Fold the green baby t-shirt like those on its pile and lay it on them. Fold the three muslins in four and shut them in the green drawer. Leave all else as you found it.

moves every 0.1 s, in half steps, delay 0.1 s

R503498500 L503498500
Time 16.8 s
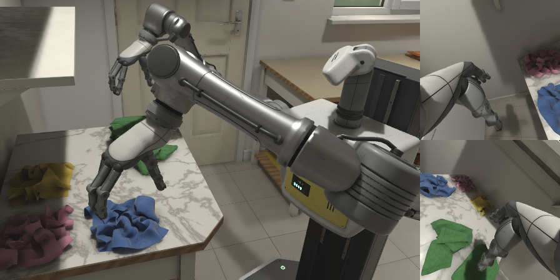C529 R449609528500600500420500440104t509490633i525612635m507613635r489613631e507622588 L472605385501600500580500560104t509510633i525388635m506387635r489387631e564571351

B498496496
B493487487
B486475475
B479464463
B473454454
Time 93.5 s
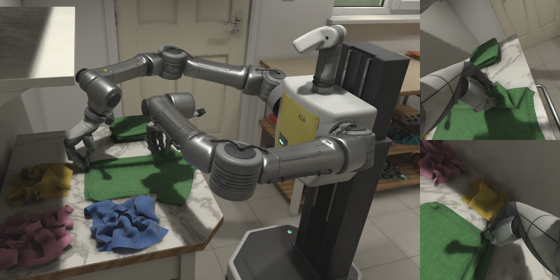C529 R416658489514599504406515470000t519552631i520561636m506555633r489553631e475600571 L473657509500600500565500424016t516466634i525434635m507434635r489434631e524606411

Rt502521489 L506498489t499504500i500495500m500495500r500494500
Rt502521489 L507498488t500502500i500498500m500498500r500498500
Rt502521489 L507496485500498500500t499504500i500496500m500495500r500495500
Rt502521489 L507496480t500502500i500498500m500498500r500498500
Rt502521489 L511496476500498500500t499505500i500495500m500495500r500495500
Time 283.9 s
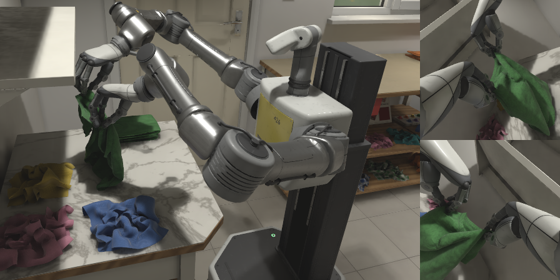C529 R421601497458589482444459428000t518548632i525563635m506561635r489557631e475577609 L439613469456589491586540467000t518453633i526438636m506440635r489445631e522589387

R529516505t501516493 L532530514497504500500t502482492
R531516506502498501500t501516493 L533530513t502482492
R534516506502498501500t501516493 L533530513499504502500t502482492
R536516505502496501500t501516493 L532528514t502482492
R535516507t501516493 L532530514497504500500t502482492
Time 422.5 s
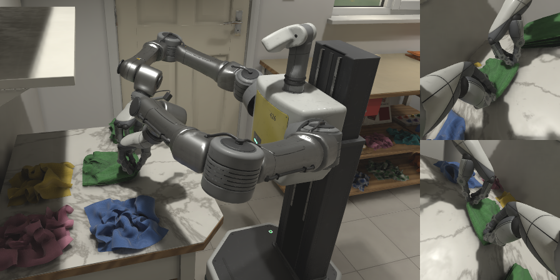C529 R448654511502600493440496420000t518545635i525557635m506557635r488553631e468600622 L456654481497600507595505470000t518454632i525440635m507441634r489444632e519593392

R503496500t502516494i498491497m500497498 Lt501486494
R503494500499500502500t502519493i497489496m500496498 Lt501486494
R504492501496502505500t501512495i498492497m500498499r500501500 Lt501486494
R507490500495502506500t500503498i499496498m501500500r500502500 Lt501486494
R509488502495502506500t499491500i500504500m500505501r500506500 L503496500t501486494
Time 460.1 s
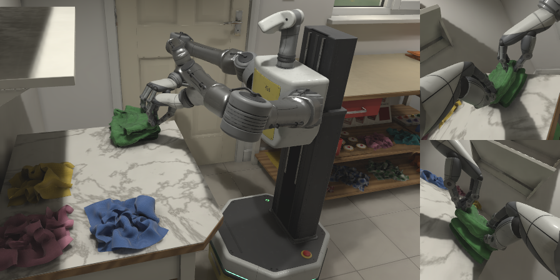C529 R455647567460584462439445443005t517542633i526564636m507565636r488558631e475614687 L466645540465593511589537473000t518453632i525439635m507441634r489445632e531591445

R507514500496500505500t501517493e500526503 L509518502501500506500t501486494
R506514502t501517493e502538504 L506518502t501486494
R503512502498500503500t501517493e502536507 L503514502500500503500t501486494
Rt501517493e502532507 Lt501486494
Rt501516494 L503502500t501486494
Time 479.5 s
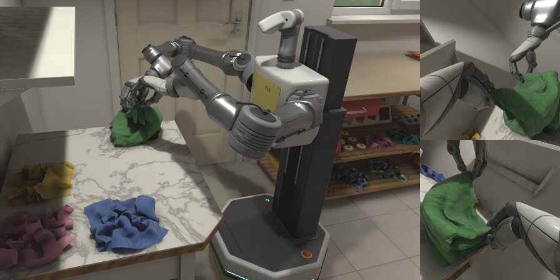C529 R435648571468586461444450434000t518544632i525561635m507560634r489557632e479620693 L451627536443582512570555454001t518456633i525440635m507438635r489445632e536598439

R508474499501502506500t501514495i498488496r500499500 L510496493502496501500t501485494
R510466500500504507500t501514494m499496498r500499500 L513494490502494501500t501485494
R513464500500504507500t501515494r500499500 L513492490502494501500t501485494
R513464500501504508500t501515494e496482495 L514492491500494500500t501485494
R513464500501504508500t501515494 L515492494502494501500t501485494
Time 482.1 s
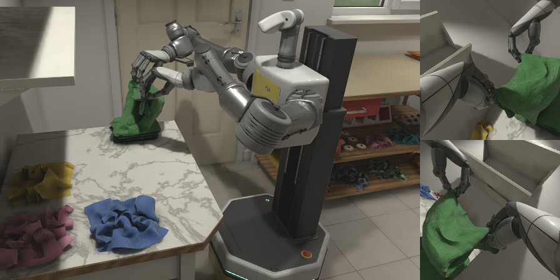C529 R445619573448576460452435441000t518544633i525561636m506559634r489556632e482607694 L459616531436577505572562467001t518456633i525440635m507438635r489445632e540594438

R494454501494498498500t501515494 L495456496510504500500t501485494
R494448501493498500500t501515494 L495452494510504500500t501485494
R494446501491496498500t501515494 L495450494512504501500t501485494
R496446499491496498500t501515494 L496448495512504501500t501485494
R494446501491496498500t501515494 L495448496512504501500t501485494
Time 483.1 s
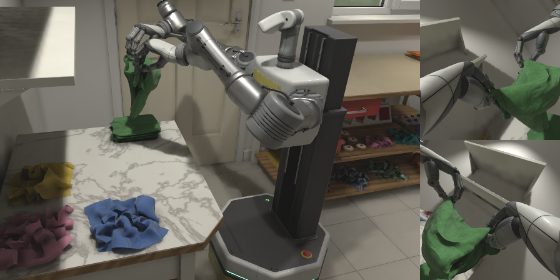C529 R442593572453571448452430447000t518544633i525561636m506559634r489556632e484601695 L455592530437574523570567475001t518456633i525440635m507438635r489445632e546589436

R498446499499500502500t501515494 L498448499502498504500t501485495
R496446499498500503500t501515494 L497448498502498504500t501485494
R497446498t501515494 L498446499502498504500t501485494i498512496m499507497r500501500
R498448499498500503500t501515494 L498446499t501485494
R498452499t501515494 L500450497500498503500t501485494
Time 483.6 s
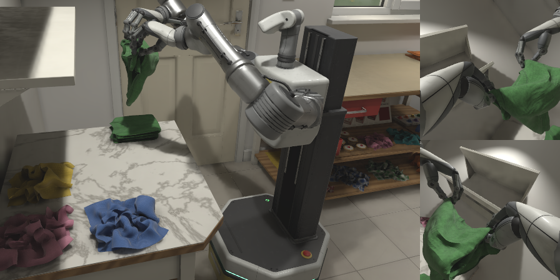C529 R440579572452570447453429448000t518544633i525561636m506559634r489555632e482597692 L454578530434572523568570477000t518456633i526440636m506438635r489445632e545584439

R498458499t501515494 L500460497500498503500t501484494e498482509
R501470498t501515494 L500470500500498503500t501484493i497512495m500507497e500484507
R501482498497500500500t501515494 L500482500t501484493
Rt501515494i498487495 L503490500t501484493
R503496500t501515494 Lt501484493
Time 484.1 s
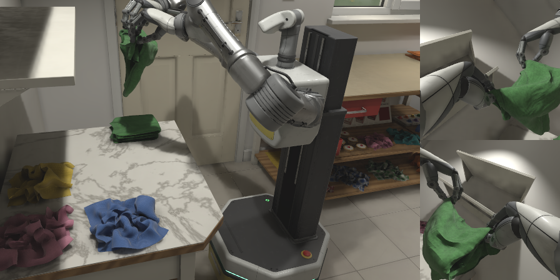C529 R440572572452569446454428449000t518544633i525561636m506559634r489555632e480594689 L453570529433571522567570478000t518456633i525440636m506439635r489445632e545580440

Rt501515494 Lt501484494
Rt501515494 Lt501484494
Rt501515494 Lt501484494
Rt501515494 Lt501484494
Rt501515494 Lt501484493
Rt501515494 Lt501484493
Rt501515494 Lt501484494
Rt501515494 Lt501484494
Rt501515494 Lt501484494
Rt501515494 Lt501484494
Rt501515494 Lt501484494
Rt501515494 Lt501484494 B500501500
Rt501515494 Lt501484493 B499509500
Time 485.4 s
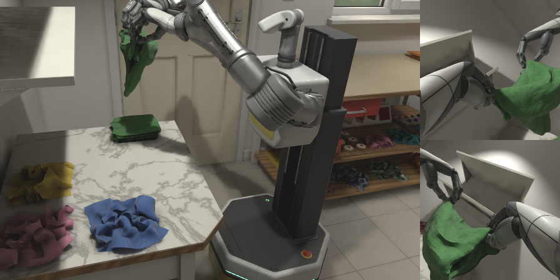C529 R440572572452569446454428449000t518544633i525561636m506559634r489555632e480594689 L453570529433571522567571478000t518456633i525440636m506439635r489445632e545580440

Rt501515494 Lt501484493 B496521500
Rt501515494 Lt501484493 B494535499
Rt501515494 Lt501484494 B492546500
Rt501515494 Lt501484494 B491555500
Rt501515494 Lt501484494 B490561500
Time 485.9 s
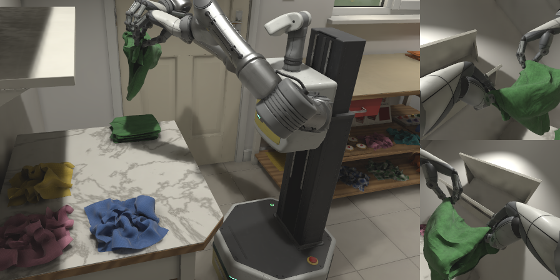C529 R446572560452569446454428449000t518544633i525561636m506559634r489555632e486594677 L459570518433571522567571478000t518456633i525441635m506439635r489445632e552580429

Rt501515494 Lt501484494 B490565499
Rt501515494 Lt501484494 B489565499
Rt501515494 Lt501484494 B489561500
Rt501515494 Lt501484494 B491555500
Rt501515494 Lt501484494 B493547500
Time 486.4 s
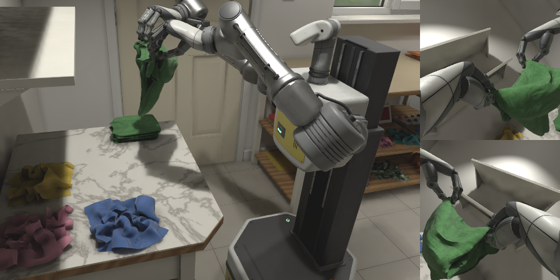C529 R461572531451569446454428449000t518544633i525561636m506559634r489555632e502594649 L474570489433571522567571478000t518456633i525441636m506439635r489445632e566580400

Rt501515494 Lt501484493 B494536500
R499500504500500500500t501515494 Lt501484493 B496522500
Rt501515494 L501498508t501484493
Rt501515494 Lt501484494
Rt501515494 Lt501484494
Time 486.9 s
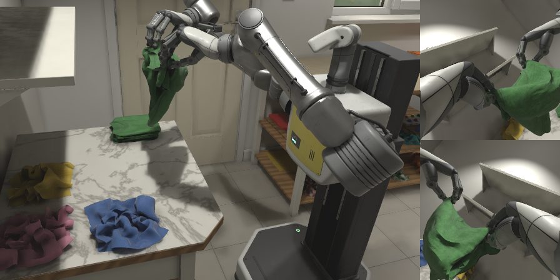C529 R469571516451569447454428449000t518544633i525561636m506559634r489555632e509594634 L482570474433571523567571478000t518456633i525441635m506439635r489445632e573580386

Rt501515494 Lt501484494
Rt501515494 Lt501484494
R505496496t501515494 Lt501484494
Rt501515494 Lt501484494
Rt501515494 Lt501484494
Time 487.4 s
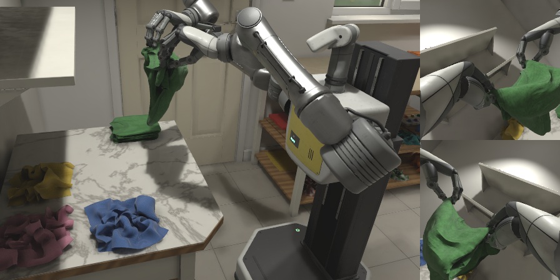C529 R468572517451569447454428449000t518544633i525561636m506559634r489555632e509594634 L482570475433571522567571478000t518456633i525441636m506439635r489445632e573580386

Rt501515494 Lt501484494
Rt501515494 Lt501484493
Rt501515494 Lt501484493
Rt501515494 Lt501484494
Rt501515494 Lt501484494
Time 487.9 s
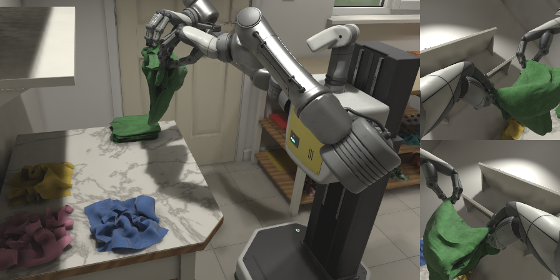C529 R468572517451569447454428449000t518544633i525561636m506559634r489555632e509594634 L481570475433571522567571478000t518456633i525441635m506439635r489445632e573580386

Rt501515494 Lt501484494
Rt501515494 Lt501484494
Rt501515494 Lt501484494
Rt501515494 Lt501484494
Rt501515494 Lt501484493
Rt501515494 Lt501484493
R498500499t501515494 L498500499t501484494
R492502497t501515494 L492502497t501484494
R480506493t501515494 L480506493t501484494
R469508488t501515494 L471510488500498503500t501484494
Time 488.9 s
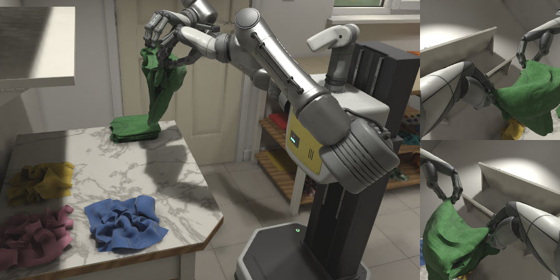C529 R467572517451569447454428449000t518544633i525561636m506559634r489555632e509595634 L480571475433571522567571478000t518456633i525441636m506439635r489445632e573580386

R461514485499502502500t501515494 L461516485t501484494
R457518484t501515494 L457520484500498503500t501484494
R455522483499502502500t501515494 L457522484t501484493
R457522484t501515494 L458522486502498504500t501484493
R458524486499502502500t501515494 L459526484t501484494
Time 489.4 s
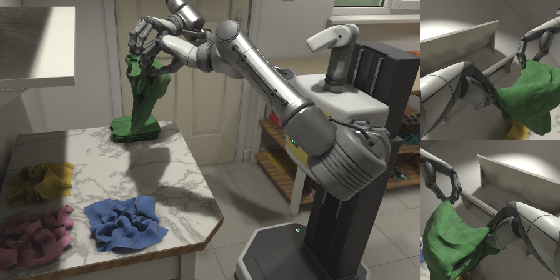C529 R454577512450569447453427450000t518544633i525561636m506559634r489555632e503599629 L468577471431569522566572479000t518456633i525441635m506439635r489445632e568585386

R460524487t501515494 L461528485500498503500t501484494
R463526486499502502500t501515494 L463528486500498503500t501484494
R464526488t501515494 L464530488t501484494
R466528489499502502500t501515494 L467530487502498504500t501484494
R467530487t501515494 L467532487t501484494
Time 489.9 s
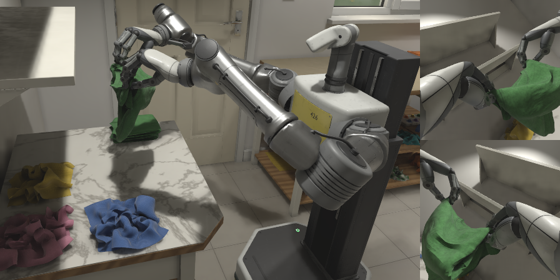C529 R444585509449568447453426451000t518544633i525561636m506559634r489555632e500604626 L457584467430568521565573480000t518456633i525441636m506439635r489445632e564591387

R469530488499502502500t501515494 L470532490500498503500t501484493
R471532488498502503500t501515494 L470536490500498503500t501484493
R472534491t501515494 L471536488t501484493
R470538490498502503500t501515494 L470542490t501484494
R471540488t501515494 L472544491502500504500t501484494
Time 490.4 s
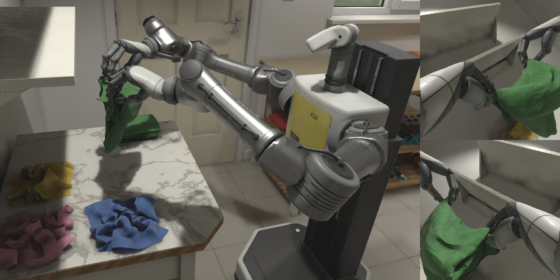C529 R435594506447566447454425453000t518544633i525561636m506559634r489555632e497610623 L449594464428567521564575481000t518456633i525441635m506439635r489445632e560598387

R474544491499504502500t501515494 L474548491t501484494
R480542493498504503500t501515494 L480546490t501484494
R486542495t501515494 L486546495500498503500t501484494
R497540498499502502500t501515494 L497544498t501484494
R504540501t501515494 L506542502500500503500t501484494
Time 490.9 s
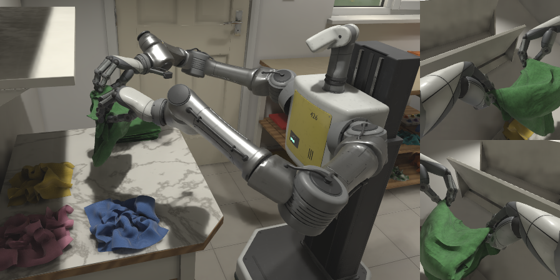C529 R430604505445565447454424455000t518544633i525561636m506559634r489555632e496616622 L443606463427565521562576482000t518456633i525441636m506439635r489445632e558606387

R518538503t501515494 L518540503t501484494
R525536507t501515494 L527540508t501484493
R533536510t501515494 L534540511t501484493
R536536512t501515494 L540540513t501484493
R537536511t501515494 L542540514t501484494
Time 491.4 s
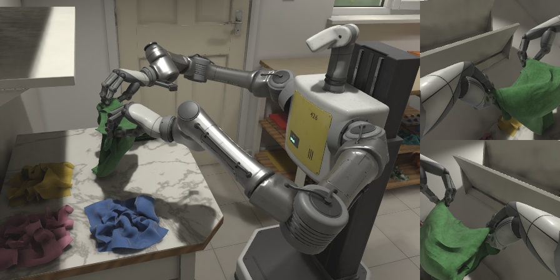C529 R435614506445564447454423455000t518545633i525561636m506559634r489555632e498623625 L449617464426564521562577482000t518456633i525441635m506439635r489445632e560615385

R537534511t501515494 L540538513t501484494
R534534508501500498500t501515494 L537538511500500497500t501484494
R533534510502500497500t501515494 L537536511498500496500t501484494
R532534507502500497500t501515494 L537536511498500496500t501484494
R534530508502500497500t501515494 L537534511498500496500t501484494
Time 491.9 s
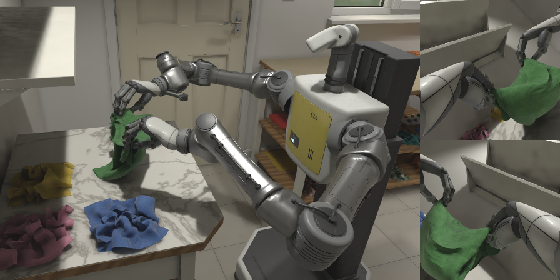C529 R443624509445565447453424455000t518544633i525561636m506559634r489555632e502629630 L459627467427565521563576482000t518456633i525440636m506439635r489445632e563624383

R533530510505500496500t501515494 L537534511499500494500t501484494
R533530510505500496500t501515494 L539534512499500494500t501484493
R533530510t501515494 L539534515499500494500t501484493
R536530510502500497500t501515494 L539532515t501484493
R536528510504500495500t501515494 L540530513498500493500t501484494
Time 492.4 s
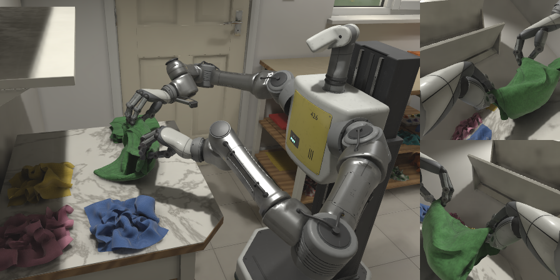C529 R451633512447568449451427453000t518544633i525561636m506559634r489555632e505633634 L468636471430568520566573482000t518456633i525441635m506439635r489445632e566629381

R536528510506500492500t501515494 L541528512496500492500t501484494
R537528511508500493500t501515494 L540528513497500490500t501484494
R539530512508500493500t501515494 L540526513497500490500t501484494
R536526510508500493500t501515494 L540524513497500490500t501484494
R531522509508500493500t501515494 L536520512497500490500t501484494
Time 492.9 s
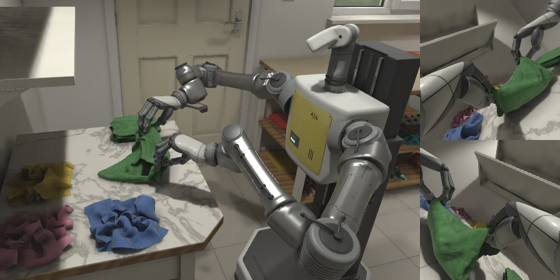C529 R461641515451573453447432449000t518544633i525561636m506559634r489555632e508634637 L479644474435574518571568480000t518456633i525441636m506439635r489445632e568632381

R525514507505498494500t501515494 L527514508t501484494
R516510505t501515494 L518508506498500496500t501484493
R510504503501500498500t501515494 Lt501484493
Rt501515494 Lt501484494
Rt501515494 L503498500t501484494
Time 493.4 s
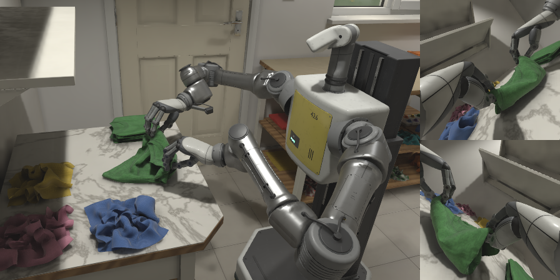C529 R465644516454577455445436447000t518544633i525561636m506559634r489555632e510633639 L483647476438577517574564479000t518456633i525441635m506439635r489445632e568632381

Rt501515494 Lt501484494
Rt501515494 Lt501484494
Rt501515494 Lt501484494
Rt501515494 Lt501484494
Rt501515494 Lt501484493
Rt501515494 Lt501484493
Rt501515494 Lt501484494
R503498500t501514495i498488496m500497499r500501500 Lt501485495i498511496
Rt500507498i499493498m500499500r500503500 L504498501501500498500t500492498i499506498m500504499r500497500
R504498501501500498500t499497501i499500499m501504501r500508500 Lt499502500i499499499m500499499r500492500
Rt499493501i499503499m501506501r500508500 L506498499t499506501i499496500m500497500
R504498501503500500500r500506500 L506498499498502499500t499506501m500498500r500494500
R504498501t498491501i500506500m500505501r500506500 L506498499t499508501i500494500m500495500r500494500
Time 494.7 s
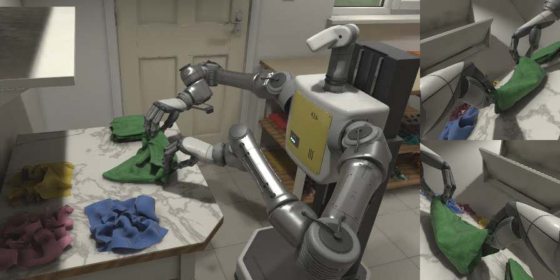C529 R465644516454577456444436447005t517541634i525562635m507562635r489561631e510633639 L484647476439577518574564479004t517459634i525439635m506438635r489439631e568632380

R506496502501500498500t499496500i500503500m500502500r500503500 L506498499500500497500t499504500i500497500m500498500r500496500
R505498504501500498500t499495500i500505500m500505500r500506500 L508500499t499505500i500495500m500495500r500494500
R505498504t500499500i500502501m500502500r500503500 Lt500501500i500499500m500498500r500498500
R505498504501498498500t499496500i500505500m500505500r500505500 L507498498500500497500t499504500i500496500m500496500r500496500
R505496504502500497500t500498500i500502500m500502500r500502500 L507496498t500502500i500498500m500498500r500498500
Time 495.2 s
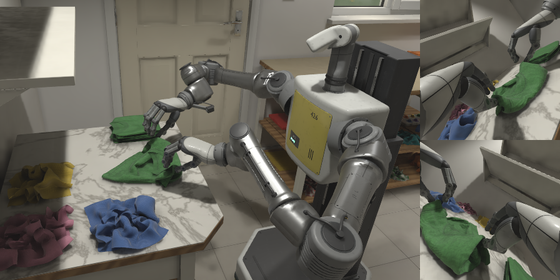C529 R466644517455578457444438446019t516533634i524568635m507568635r489569631e510632639 L485647475440578517575563479018t516466634i524432635m506432635r489432631e568631380

R503492502506502495500t499495500i500505500m500505500r500505500 L507494498498500493500t499505500i500495500m500495500r500495500
R506486502509504492500t500498500i500501500m500502500r500502500 L507486498497498490500t500502500i500498500m500498500r500498500
R505476504510504490500t499496500i500504500m500504500r500504500 L506476495497496485500t499504500i500496500m500496500r500496500
R504466505511504489500t500498500i500502500m500502500r500502500 L508466493497494485500t500502500i500498500m500498500r500498500
R502458507511506489500t499496500i500504500m500504500r500504500 L508460493495494484500t499505500i500495500m500495500r500495500
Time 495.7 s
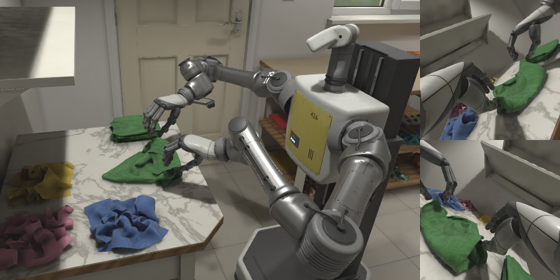C529 R467641518459584463439445443029t515528634i525574635m507574635r489574631e508625638 L487644474447584515581555479028t515471634i524427635m506427635r489427632e567623380

R502458507510506487500t500498500i500502500m500502500r500502500 L506458495495494484500t500502500i500498500m500498500r500498500
R501464508511504486500t499496500i500503500m500504500r500503500 L505460496495496484500t499504500i500496500m500496500r500496500
R498472509513506487500r500502500 L501466498496496482500
R494478511512510484500 L491472498497494480500
R487484510512512484500 L476478499497494480500
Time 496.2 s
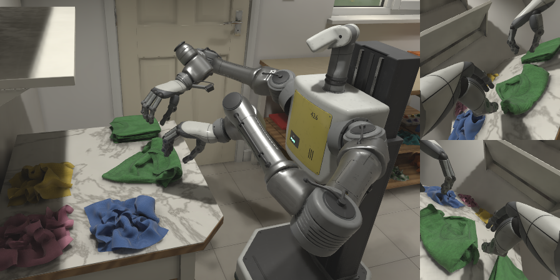C529 R467633521467590472431457442038t514524634i525577635m507578635r489578632e505617635 L488636473458590509588543481037t514476634i524423635m506422635r489422632e564613382

R476488512512514484500 L458482496497494480500
R468490516512516484500 L441484495496494479500
R461490518512516484500 L426484494496494479500
R458492518512514484500 L420486496496494482500
R459494517511512486500 L421490495497494485500
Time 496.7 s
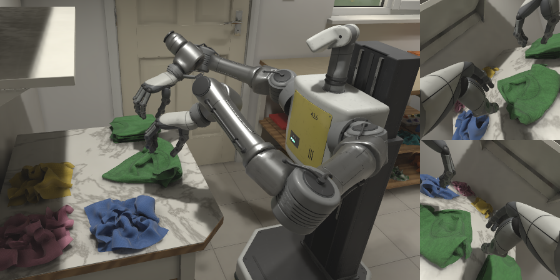C529 R461631525479597486419475448039t514523634i525578635m507579635r489579632e501612629 L476632472476597505596525485039t514477634i525422635m506422635r489421632e554607390

R466494514509510489500 L434492495497496488500
R476496509506508492500 L455494496498496493500
R489496504 L474496498500498497500
R497496500
hold
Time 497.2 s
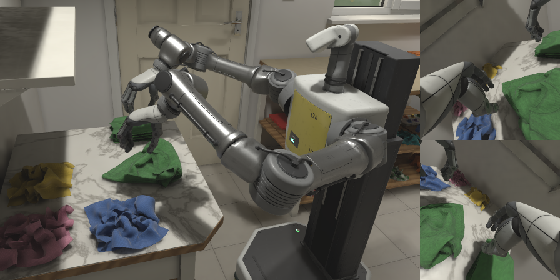C529 R453630529488599494413486453039t514523634i525578635m507579635r489579632e498610625 L461630471487599502598513487039t514477634i525422635m506422635r489421632e545605399

hold
hold
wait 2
L502498497
R504498498
hold
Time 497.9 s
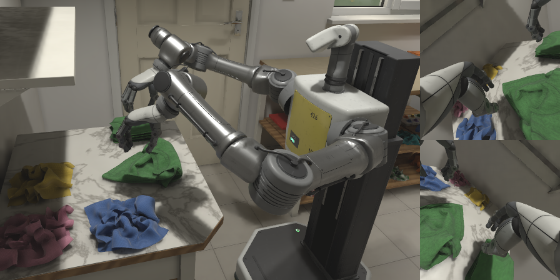C529 R453630529487599494413486453039t514523634i525578635m507579635r489579632e498610625 L461630471486599502598514487039t514477634i525422635m506422635r489421632e545605399

hold
hold
R506500499 L493500502500498500500
R510504497501502498500i500501500r500501500 L482504507498496499500
R516510495 L465512513500492497500
R522516494501502498500 L450518520500488497500
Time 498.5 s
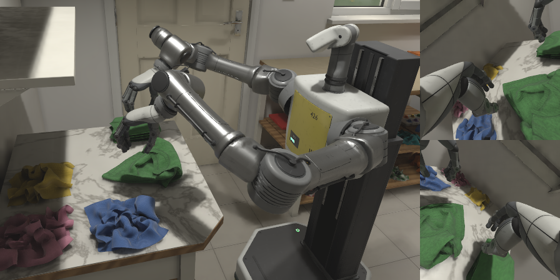C529 R453631528488599494413486453039t514523634i525578635m507579635r489579632e498610625 L459631471487599502598514489039t514477634i525422635m506422635r489421632e544605401

R526522492500502497500 L440526522500486497500
R526526492501502496500 L439528524498484499500
R524528491502502497500 L441532521498484499500
R523530490502502497500t500499500i500501500m500501500 L448534518501484498500
R519532489501504496500 L457536513501484498500
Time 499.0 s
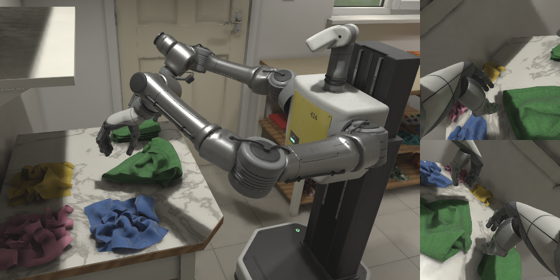C529 R459637527490599495411489455040t514523634i525579635m507579635r489580632e498612624 L444638477490600500600510501039t514477634i525422635m506422635r489421632e534605414

R514534488 L466536509500484500500
R511538489501502498500 L474540505499488502500
R510540490 L479542504499492502500
R509542492 L486542502500496500500
R506540495 L493538500500496500500
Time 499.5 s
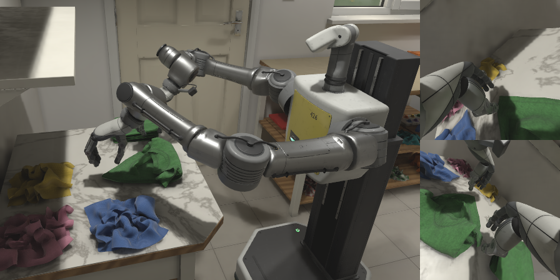C529 R462647524492600496410491457041t514522634i525580635m507580635r489580632e497616622 L435648479492600499599508512039t514477634i525422635m506422635r489421632e529609423

R504536498 L498534499
R504532498 L503526500
R502526497 L503520500
R501520498 L503514500
R503512500 L501510498
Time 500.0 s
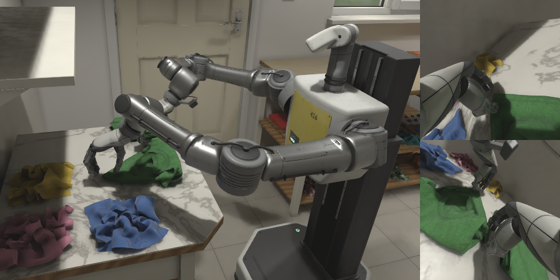C529 R463657523492600496410491457041t514522634i525580635m507580635r489580632e497621623 L434657480492600498599508514039t514477634i525422635m506422635r489421632e528614424

R503506500
R503502500 L504500498
hold
hold
hold
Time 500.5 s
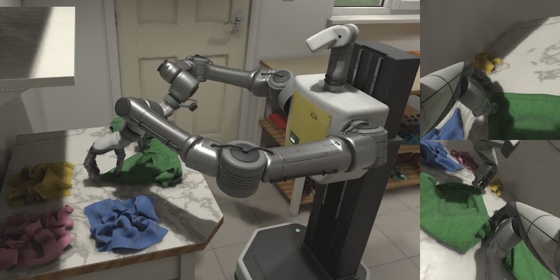C529 R463659524492600496410492457041t514522634i525580635m507580635r489580632e497622623 L434658479492600498599508514039t514477634i525422635m506422635r489421632e528614424

hold
R501500498 L503500500
R501502498 L501502498
R501504498 L501504498
R503504500 L501504498
R503504500 L503504500
R503504500 L503504500
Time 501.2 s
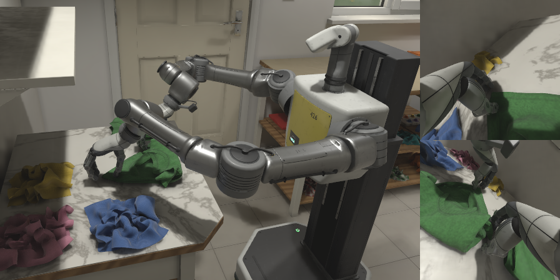C529 R463660524492600496410491457041t514522634i525580635m507580635r489580632e497623623 L434660479492600498599508514039t514477634i525422635m506422635r489421632e528615424

R501504498 L503504500
R501504498t500502500i500499500m500498500r500498500 L503504500t501497500i500501500m500501500r500502500
Rt500501500m500499500r500496500 Lt501496500i500504500m500504500r500504500
Rt500506499i500497499m500498499r500495500 L501502498t501494499i500503500m500501500r500506500
Rt501513498i500493499m500497499r500496500 Lt500499500i500501500r500501500
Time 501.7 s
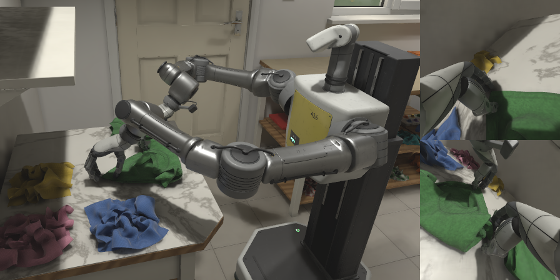C529 R463660524493600496410492457040t514522634i525579635m507579635r489577632e497623623 L434660480492600498599508514034t514474634i524424635m506424635r489424632e528615424

Rt502520495i499490498m499495498 Li500501500m501500500r500501500
Rt501518496i499491499m499495499r500498500 L501504498t500494499i500504499m500503499r500503500
R504502498t500513497i499492499m500495500r500497500 Lt500501500i500501500m500501500r500502500
Rt499507499m500496500r500496500 Lt500497500i500503500m500503500r500503500
R501504498t499505499i500495499m500495500r500496500 Lt500498501i500503501m500504501
